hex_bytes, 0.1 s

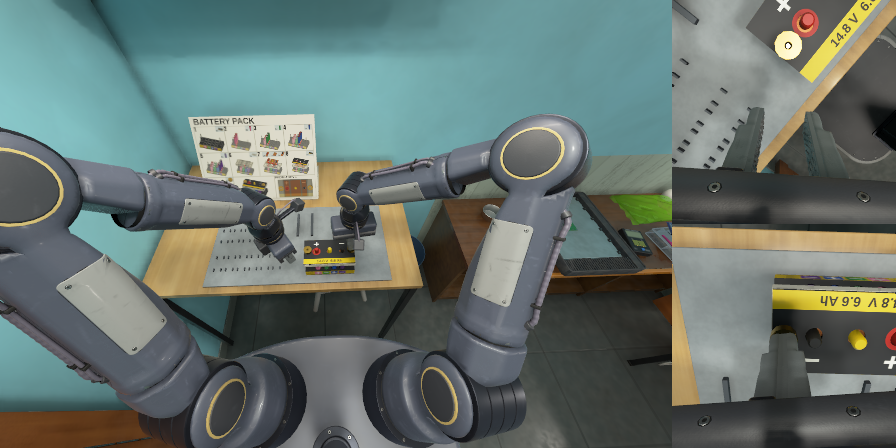R 45 628 378, 0 100 0, -99 0 -16, 0. L -132 603 337, 14 98 10, 59 0 -81, 31. Base. Camera 742, 0 81 59, 100 0 0

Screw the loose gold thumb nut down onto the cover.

7FE80381280280269AFF9800800800800800800B7D800800800
